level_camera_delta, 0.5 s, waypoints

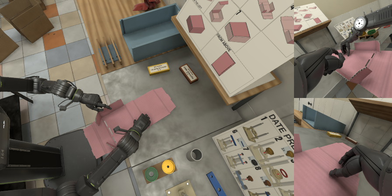R -51 803 235, -6 89 44, 67 -29 68, 26, tips 26 9 106, 18 48 105, 4 48 105, -11 49 102, -23 50 91. L -251 744 258, 33 90 -30, -94 34 -1, 0, tips 27 -68 78, 11 -100 97, 5 -34 54, -9 -32 50, -18 -31 45. Base. Camera 1641, -2 92 40, 100 2 0

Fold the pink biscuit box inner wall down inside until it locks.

R500510501500500498474t477528495i500500500m500500500r500499500l500500501 L500500501i500500500m500500500r500500500l500500500 B527502500
